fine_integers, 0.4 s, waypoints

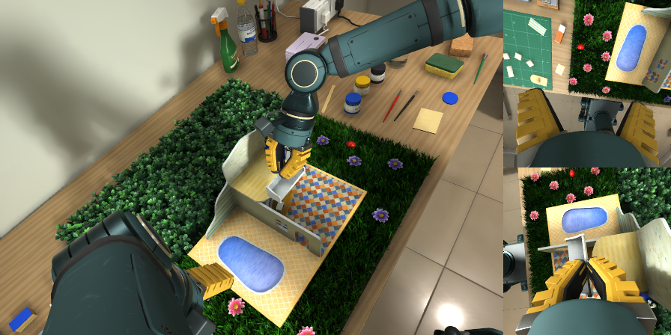R 678 -75 946, 1 50 -86, 100 -2 0, 0. L 598 238 1029, 0 0 -100, 0 -100 0, 87. Camera 428 222 1448, 47 -41 -78, -78 -61 -15
67782,-7452,94616,-19412,-19112,-5203,0,59794,23829,102868,-31413,2,-11,8696

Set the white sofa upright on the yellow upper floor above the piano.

73485,-8711,91807,-19395,-19205,-5229,0,59795,23829,102873,-31416,1,0,8702
